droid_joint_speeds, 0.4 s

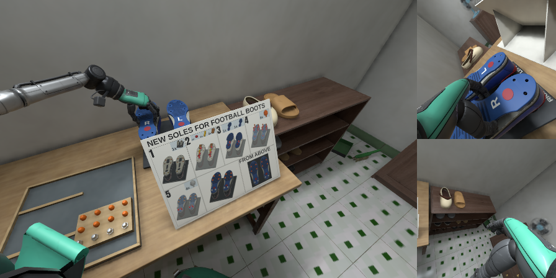R joints -2 128 36 88 117 -77 21, 481 -335 551, 0 0 -100, 100 0 0, 96, tips 15 -12 123, 21 106 124, 4 106 125, -13 107 122, -28 104 102. L joints 94 74 -100 69 128 -58 -74, 534 466 153, 8 4 -100, -59 81 -1, 51, tips 15 -14 125, 24 -78 125, 6 -82 125, -10 -42 56, -22 -42 51. Torso joints 260. Base. Head 20 39. Camera 127 29 556, 66 27 -70, 34 -94 -4

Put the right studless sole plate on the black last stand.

[0.00, 0.00, 0.00, 0.00, 0.00, 0.00, 0.00, 0.00, 0.000, 0.000, 0.000, 0.000, 0.000, 0.000, 0.000, 0.000, 0.000, 0.000, 0.000, 0.000, 0.000, 0.000, 0.000, -0.04, -0.02, 0.00, -0.03, 0.02, 0.02, -0.03, 0.62, 0.000, 0.000, 0.000, 0.000, 0.000, 0.000, 0.000, 0.000, 0.000, 0.000, 0.000, 0.000, 0.000, 0.000, 0.000, 0.000, 0.000, 0.000, 0.000, 0.00, 0.00]
